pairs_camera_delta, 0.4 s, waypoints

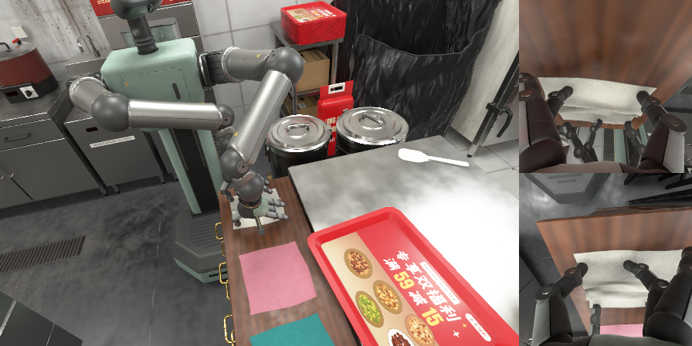R -66 82 999, 12 77 63, 98 -21 7, 54, tips 0 -37 145, 23 103 129, 0 35 146, -23 103 129. L -15 151 917, 5 50 86, -97 22 -7, 97, tips 0 58 144, 23 -100 132, 0 -57 146, -23 -101 130. Camera 729, -11 -73 -67

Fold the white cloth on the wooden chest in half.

R: position x=+1 y=+2 z=+2 rotation rx=+0.1 ry=+0.0 rz=+0.0 grip=+6 thumb thumb_x=+0 thumb_y=-2 thumb_z=+0 index index_x=+0 index_y=+0 index_z=+0 middle middle_x=+0 middle_y=+4 middle_z=+1 ring ring_x=+0 ring_y=+0 ring_z=+0 | L: position x=+6 y=+20 z=-18 rotation rx=-0.2 ry=-0.1 rz=+0.3 grip=-5 thumb thumb_x=+0 thumb_y=-2 thumb_z=+1 index index_x=+0 index_y=-3 index_z=-3 middle middle_x=+0 middle_y=+3 middle_z=+1 ring ring_x=+0 ring_y=-2 ring_z=-1
